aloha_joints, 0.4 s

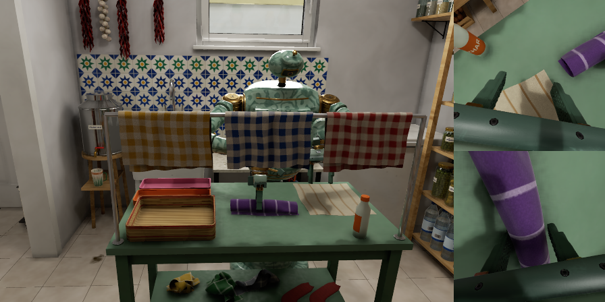R joints 77 36 -83 103 83 -98 13, 539 -162 27, 34 -4 -94, 94 -8 34, 55. L joints 76 27 -69 109 83 -111 62, 543 69 132, 50 -11 -86, -65 -71 -28, 70. Torso joints 301. Base. Camera 1637 -348 596, -95 5 -30, 5 100 2
[1.333, 0.466, -1.199, 1.907, 1.452, -1.944, 1.090, 0.64, 1.344, 0.636, -1.453, 1.793, 1.442, -1.717, 0.222, 0.50, 0.301, 0.000, 0.000, 0.000]

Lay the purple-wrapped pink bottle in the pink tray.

[1.333, 0.466, -1.199, 1.907, 1.453, -1.944, 1.089, 0.64, 1.344, 0.636, -1.453, 1.792, 1.442, -1.717, 0.221, 0.41, 0.301, 0.000, 0.000, 0.000]
